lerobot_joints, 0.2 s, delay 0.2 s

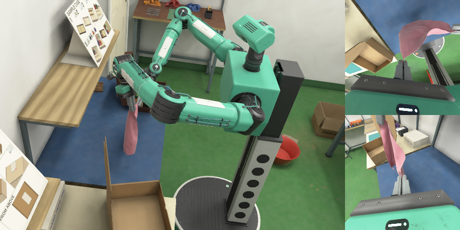R joints 110 37 -129 116 -20 1 -69, 551 -10 1008, 24 82 -51, 96 -27 2, 2. L joints 112 29 -107 92 116 -101 24, 560 160 1104, -26 19 -95, -58 -81 0, 2. Torso joints 645. Base. Camera 417 1350 2007, -3 -79 -61, -99 -6 13
{"right_j1.pos": 109.8, "right_j2.pos": 37.3, "right_j3.pos": -129.1, "right_j4.pos": 116.4, "right_j5.pos": -20.0, "right_j6.pos": 0.6, "right_j7.pos": -68.6, "right_grip.pos": 2, "left_j1.pos": 112.3, "left_j2.pos": 29.2, "left_j3.pos": -106.7, "left_j4.pos": 92.4, "left_j5.pos": 116.3, "left_j6.pos": -101.1, "left_j7.pos": 24.2, "left_grip.pos": 2, "t1.pos": 644.9, "forward.pos": 0.0, "left.pos": 0.0, "turn_left.pos": 0.0}

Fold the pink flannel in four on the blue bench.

{"right_j1.pos": 118.9, "right_j2.pos": 32.9, "right_j3.pos": -135.2, "right_j4.pos": 115.7, "right_j5.pos": -18.6, "right_j6.pos": 7.3, "right_j7.pos": -65.8, "right_grip.pos": 3, "left_j1.pos": 111.3, "left_j2.pos": 30.1, "left_j3.pos": -105.9, "left_j4.pos": 96.5, "left_j5.pos": 111.8, "left_j6.pos": -101.7, "left_j7.pos": 13.9, "left_grip.pos": 3, "t1.pos": 645.4, "forward.pos": 0.0, "left.pos": 0.0, "turn_left.pos": 0.0}
